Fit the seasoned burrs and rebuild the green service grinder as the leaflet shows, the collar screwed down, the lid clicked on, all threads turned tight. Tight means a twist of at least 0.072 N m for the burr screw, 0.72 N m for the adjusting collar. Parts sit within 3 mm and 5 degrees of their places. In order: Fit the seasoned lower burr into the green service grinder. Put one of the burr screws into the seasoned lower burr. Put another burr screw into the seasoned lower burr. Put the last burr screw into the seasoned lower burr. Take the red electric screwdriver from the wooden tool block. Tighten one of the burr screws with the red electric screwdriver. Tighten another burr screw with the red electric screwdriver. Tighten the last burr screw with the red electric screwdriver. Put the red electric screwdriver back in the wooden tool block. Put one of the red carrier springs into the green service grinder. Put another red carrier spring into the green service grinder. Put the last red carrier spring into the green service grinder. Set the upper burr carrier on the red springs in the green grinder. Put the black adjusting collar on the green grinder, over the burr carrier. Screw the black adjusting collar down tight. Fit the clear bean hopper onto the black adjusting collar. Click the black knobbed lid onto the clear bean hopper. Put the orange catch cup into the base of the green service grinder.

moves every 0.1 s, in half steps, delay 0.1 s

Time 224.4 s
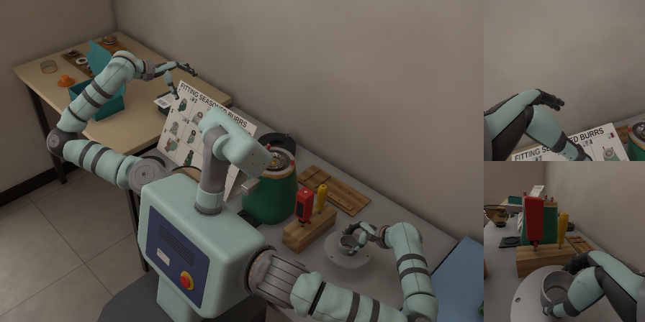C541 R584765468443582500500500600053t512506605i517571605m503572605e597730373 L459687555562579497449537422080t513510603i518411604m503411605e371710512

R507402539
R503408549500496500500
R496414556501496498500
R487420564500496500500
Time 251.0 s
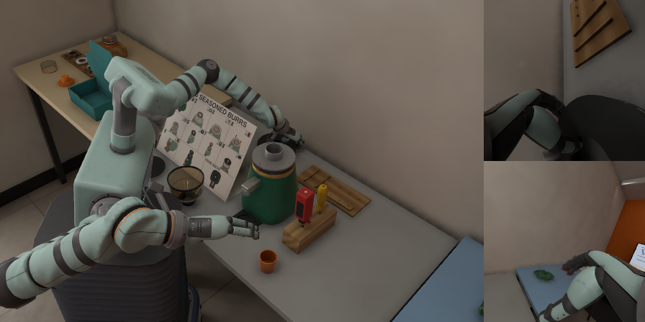C541 R499666390544578544590463476075t513495605i518583606m503584606e397681372 L552789607495594535400493503042t513489604i517433605m503433605e471708614

L488492486500530500500
L488492486501534499500
L490492485499536499500
L488492486499536499500
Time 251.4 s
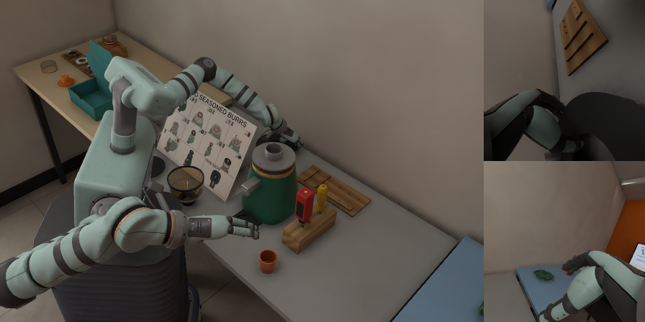C541 R499666390544578544590463476075t513495605i518583606m503584606e397681372 L551788604503593535403494524042t515488605i517433605m503434605e468707616

L487492485500536500500t498476495
L487492485500536500500
L490492485499536501500e499484499
L490492485499534501500
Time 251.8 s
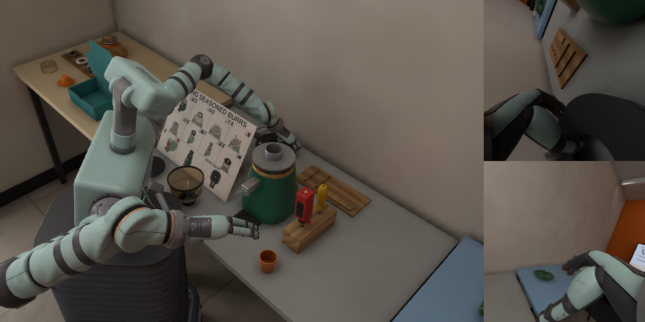C541 R499666391544578544590463476075t513495605i518583606m503584606e397681372 L549787601513594532415494552042t514489605i517433605m503434605e465705617

L488492486501534501500
L484494488501536501500
L483494489500536500500
L483494492500536500500
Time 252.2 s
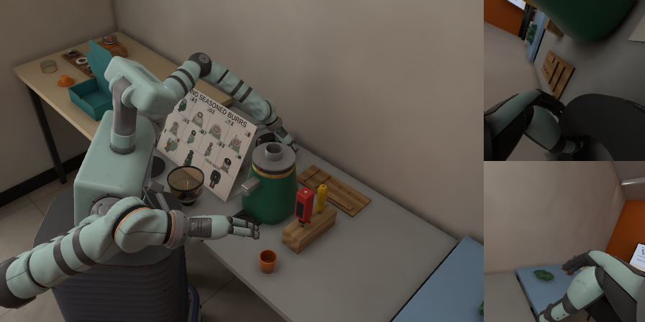C541 R499666391544578544590463476075t513495605i518583606m503584606e397681372 L547787598520594528429494570042t514489605i517433605m503434605e463704618

L481494493501536501500
L481494493501536501500
L483494495500536500500
L483496495501536499500
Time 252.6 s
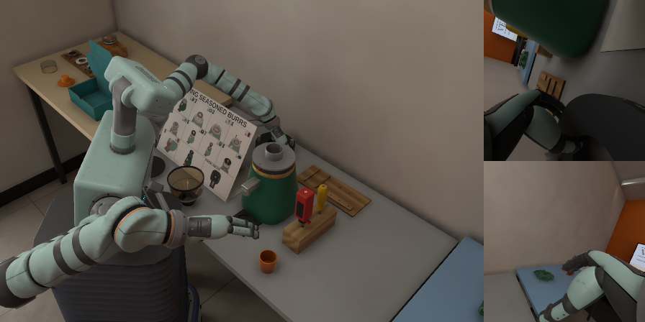C541 R499666391544578544590463476075t513495605i518583606m503584606e397681372 L543786597528594521454494588042t514489605i517433605m503434605e459708620

L481496493501536499500
L481494493500536500500t498476495
L481496493501534501500
L483498495501532501500
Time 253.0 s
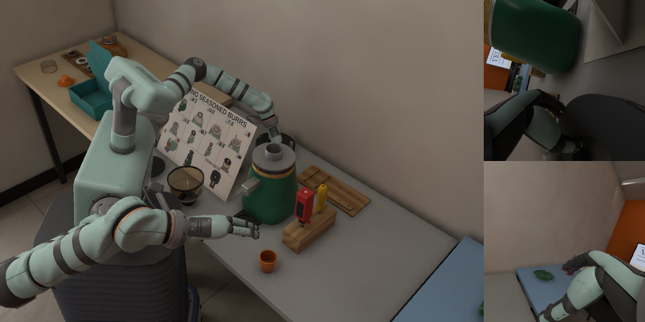C541 R499666391544578544590463476075t513495605i518583606m503584606e397681372 L540786595533594513479494598042t513489605i517433605m503434605e458711621

L486498497501528501500
L490504499
L496508499501504499500e508504497
L499504499e508502497
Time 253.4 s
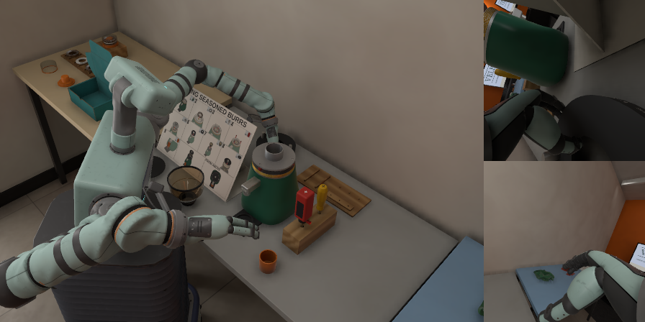C541 R499666391544578544590463476075t513495605i518583606m503584606e397681372 L538788594534594508492494599042t512489605i517433605m503434605e459713621

Le508500497
L497496500501500501500
hold
hold
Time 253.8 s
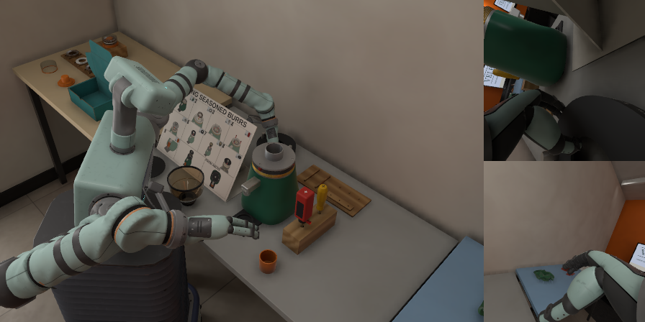C541 R499666391544578544590463476075t513495605i518583606m503584606e397681372 L538788594534594509492494599042t512489604i517433605m503434605e459712621

L499498499t500482496i500512498m500506499
Lt500494500i500504500m500502500
Lt500501500i500499500m500499500
Lt500501500i500499500m500499500
Lt500501500i500498500m500498500
Lt500501500i500498500m500498500
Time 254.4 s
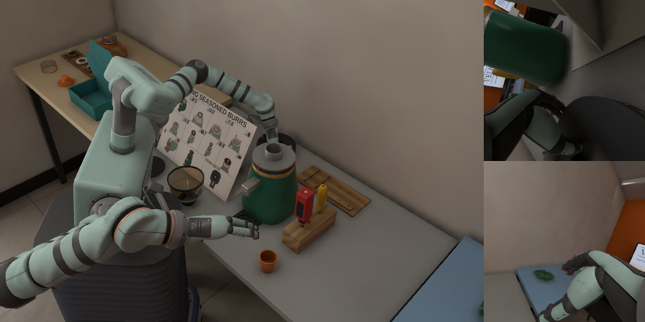C541 R499666391544578544590463476075t513495605i518583606m503584606e397681372 L538789594534594509492493599048t512492605i517431605m503431605e460713621

Lt500506500i500494500m500494500
Lt501510500i500489500m500489500
Lt501510500i500490500m500489500
hold
Lt500502500
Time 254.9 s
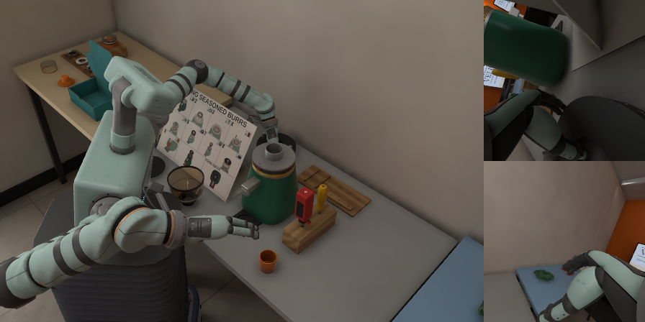C541 R499666390544578544590463476075t513495605i518583606m503584606e397681372 L538789594534594509492493599068t512501605i517420605m503421605e460713621

hold
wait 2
L499478501
L499460501
L497454500
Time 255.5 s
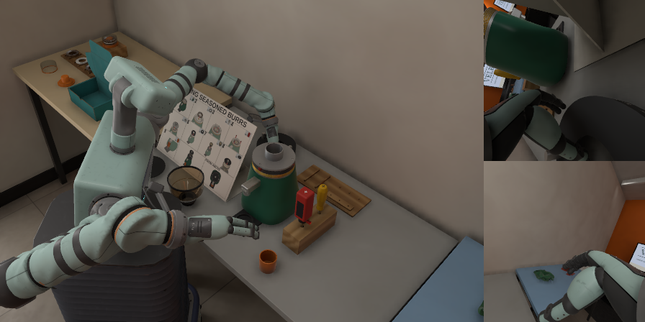C541 R499666391544578544590463476075t513495605i518583606m503584606e397681372 L538785595534594509492493599070t512502605i517419605m503419605e459711621

L497454500
L499460499
L497468500
L497480500
